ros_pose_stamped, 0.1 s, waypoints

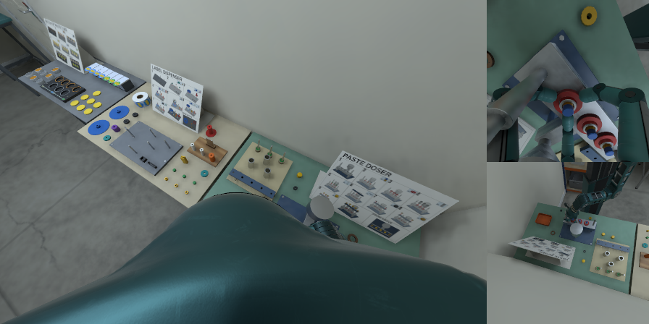R 91 -322 85, 0 0 -100, 28 96 0, 38, tips 0 -27 136, 24 14 135, -24 14 136. Base. Camera 95 -8 842, 49 -6 -87, -12 -99 0
pose: {position: {x: 0.0915, y: -0.3219, z: 0.0848}, orientation: {x: -0.143, y: -0.990, z: 0.000, w: 0.002}}
gripper: {position: 0.0381}
thumb: {thumb_x: 0.0000, thumb_y: -0.0273, thumb_z: 0.1357}
index: {index_x: 0.0238, index_y: 0.0137, index_z: 0.1354}
middle: {middle_x: -0.0237, middle_y: 0.0137, middle_z: 0.1356}
base: {forward: 0.0000, left: 0.0000, turn_left: 0.000}

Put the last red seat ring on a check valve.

pose: {position: {x: 0.0915, y: -0.3221, z: 0.0854}, orientation: {x: -0.150, y: -0.989, z: 0.000, w: 0.002}}
gripper: {position: 0.0234}
thumb: {thumb_x: 0.0000, thumb_y: -0.0258, thumb_z: 0.1355}
index: {index_x: 0.0213, index_y: 0.0128, index_z: 0.1350}
middle: {middle_x: -0.0212, middle_y: 0.0127, middle_z: 0.1351}
